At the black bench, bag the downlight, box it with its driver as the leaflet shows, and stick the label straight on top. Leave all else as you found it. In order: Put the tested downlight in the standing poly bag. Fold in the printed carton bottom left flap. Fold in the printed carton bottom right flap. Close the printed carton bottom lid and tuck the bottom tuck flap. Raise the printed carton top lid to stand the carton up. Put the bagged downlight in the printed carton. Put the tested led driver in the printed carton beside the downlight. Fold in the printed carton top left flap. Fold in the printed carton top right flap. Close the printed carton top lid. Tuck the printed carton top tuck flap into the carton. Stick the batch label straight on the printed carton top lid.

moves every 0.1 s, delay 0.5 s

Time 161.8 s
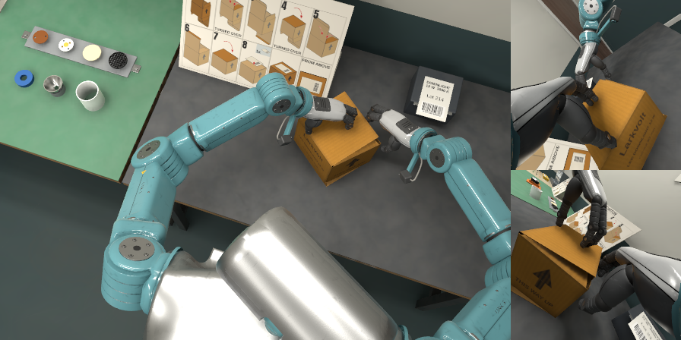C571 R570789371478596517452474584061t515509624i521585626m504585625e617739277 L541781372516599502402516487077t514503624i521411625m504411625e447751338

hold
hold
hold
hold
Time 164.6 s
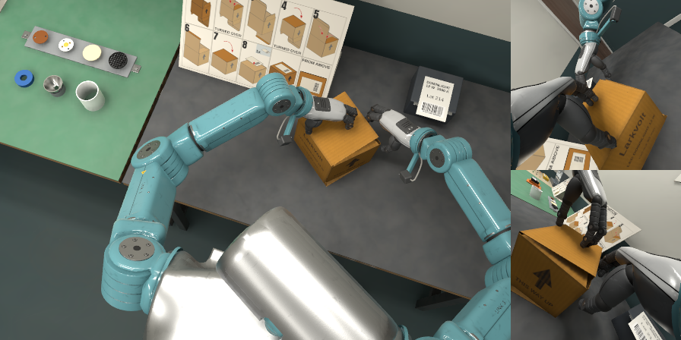C571 R570789371478596517452474584062t515509624i521585626m504585625e617739277 L541781372516599502402516486077t514503624i521411625m504411625e447751338

hold
Ri513514498
hold
hold
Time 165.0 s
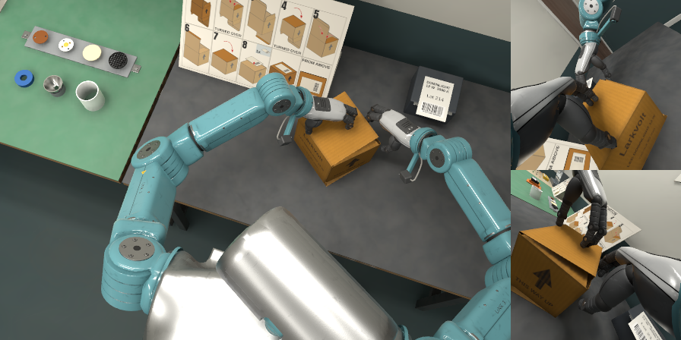C571 R570789371478596517452474584062t515509624i521585626m504585625e617739277 L541781372516599502402516487077t514503624i521411625m504411625e447751338

hold
hold
hold
hold
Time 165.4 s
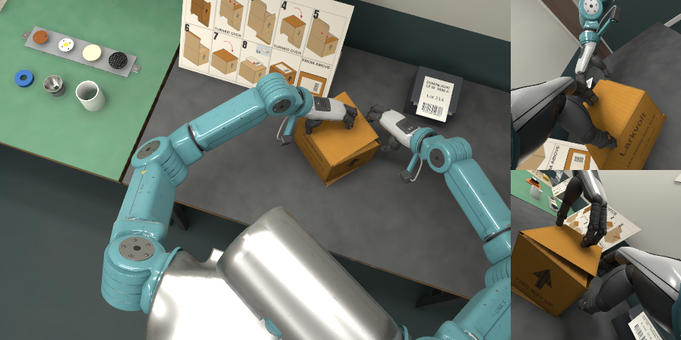C571 R570789371478596517452474584062t515509624i521585625m504585625e617739277 L541781372516599502402516487077t514503624i521411625m504411625e447751338

Lt499458495
hold
hold
hold
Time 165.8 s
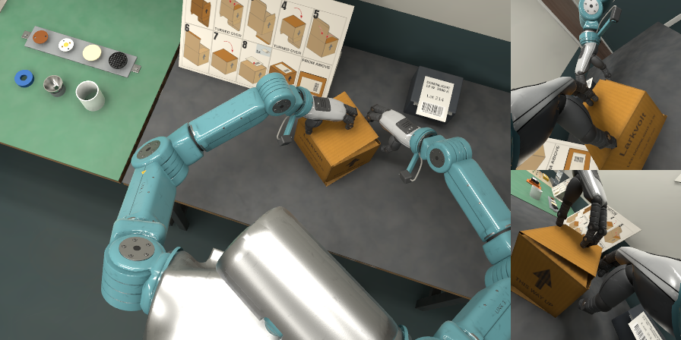C571 R570789371478596517452474584062t515509624i521585625m504585625e617739277 L541781372516599502402516487077t514503624i521411625m504411625e447751338

hold
hold
hold
R485500498 L507500498
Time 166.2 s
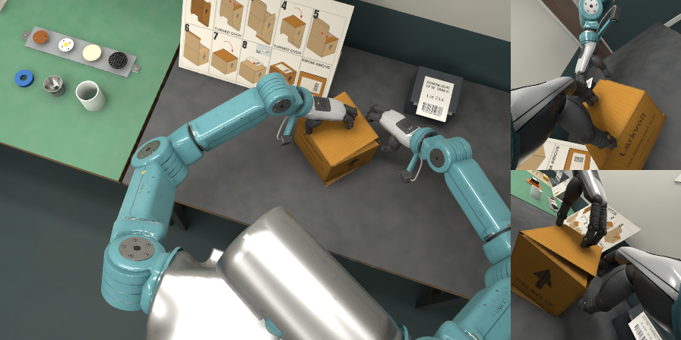C571 R570789371478596517452474584062t515509624i521585625m504585625e617739277 L541781372516599502402516487077t514503624i521411625m504411625e447751338

R489499499500495501500 L504500498501501496500t500458495
R492499499 L502500498
R495499500500496501500 L501500497
R497499501 L500499497500501497500t500463495
R497498501i510510498 L499499497500501498500t500468495
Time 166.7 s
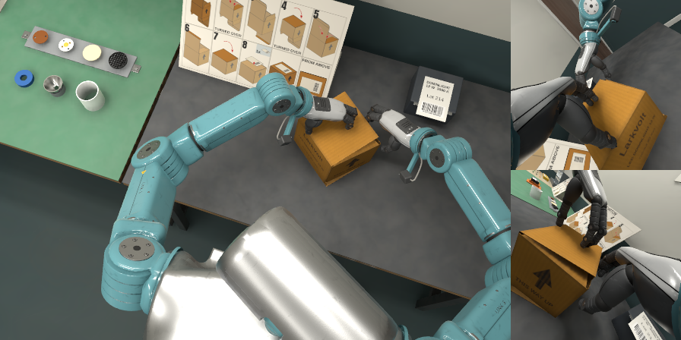C571 R570789371478596517452474584062t515509624i521585625m504585625e617739277 L541781372516599502402516487077t514503624i521411625m504411625e447751338

R504499501i498496500 Lt501514503
Ri491489502 Lt501528505
Ri490489502 Lt501529504
Ri493492501 Lt501520501
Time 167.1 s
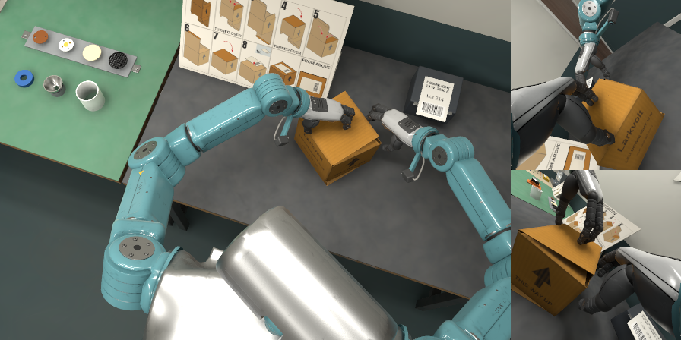C571 R571789371476596517451473583066t515509624i528593625m504585625e617739277 L539780371518598503402518487054t513480623i521411625m504411625e445752337

Ri495496500 Lt501515499
Lt501512499
L499503500t500509499
hold
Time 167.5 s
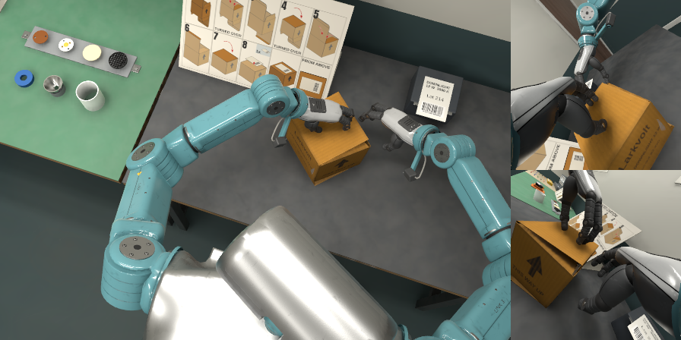C571 R571789372476596516449473582065t515508624i528591625m504585625e617739278 L539780371519598502403519488055t515481624i521411625m504411625e444752337

hold
Lt500501500
hold
Lt499499500
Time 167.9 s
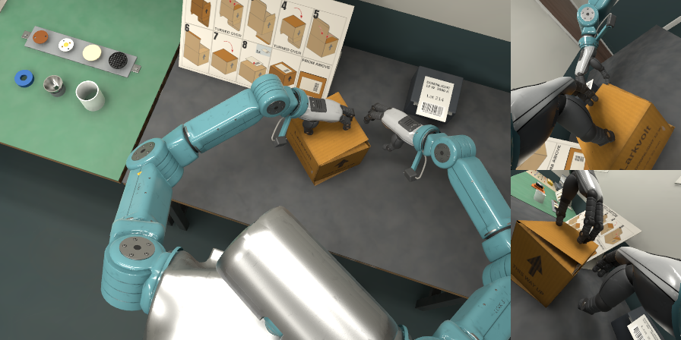C571 R571789372476596516449473582062t515508624i521586625m504585625e617739278 L539780371518598502403518488072t516498624i521411625m504411625e444752337

Lt499498500
Lt499497500
Lt499497500
Lt499496500
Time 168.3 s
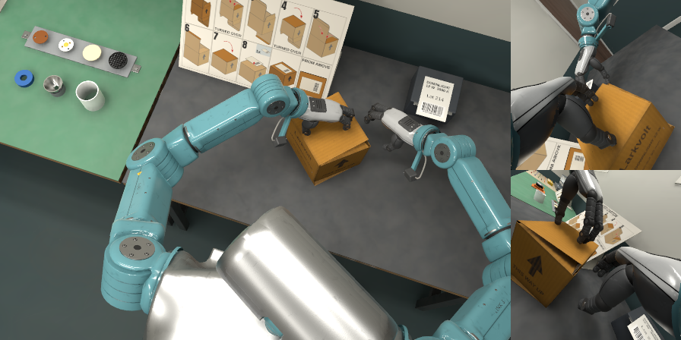C571 R571789372476596516449473582062t515508624i521586625m504585625e617739278 L539780371518598502402518488074t516500624i521411625m504411625e444752337

hold
Lt499495501
hold
Lt500495501
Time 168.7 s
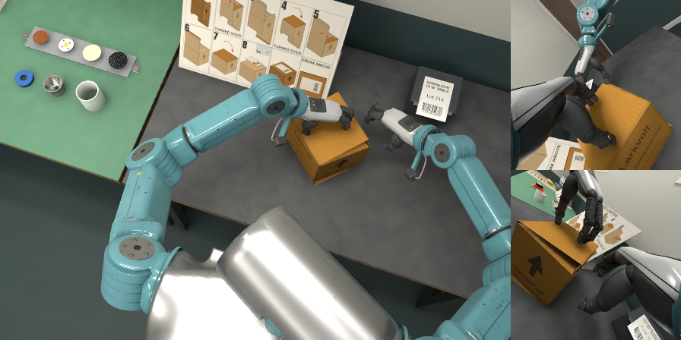C571 R571789372476596516449473582062t515508624i521586625m504585625e617739278 L539780371518598502402518488074t515500624i521411625m504411625e444752337

hold
Lt500495500
Lt500495500
hold
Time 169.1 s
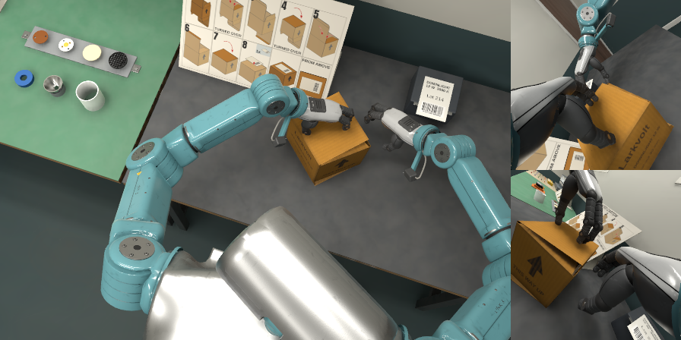C571 R571789372476596516449473582062t515508624i521586625m504585625e617739278 L539780371518598502402518488072t515498624i521411625m504411625e444752337

hold
hold
hold
hold
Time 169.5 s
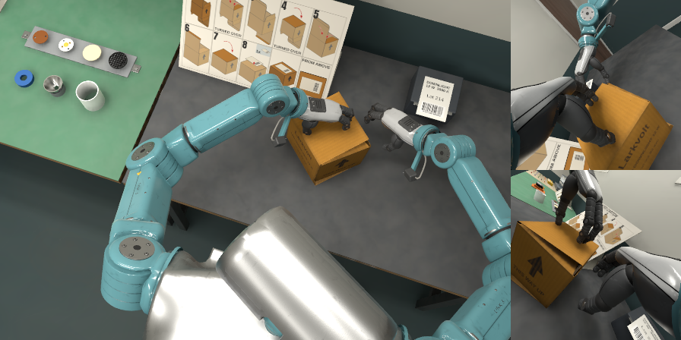C571 R571789372476596516449473582062t515508624i521586625m504585625e617739278 L538780371518598502402518488071t515497625i521411625m504411625e444752337

hold
Lt500498500
hold
hold
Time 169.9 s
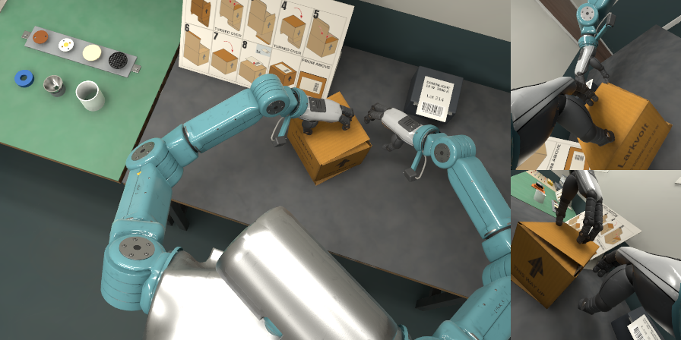C571 R571789372476596516449473582062t515508624i521586625m504585625e617739278 L538780371518598502402518488069t515495624i521411625m504411625e444752337

Lt500499500
hold
hold
hold
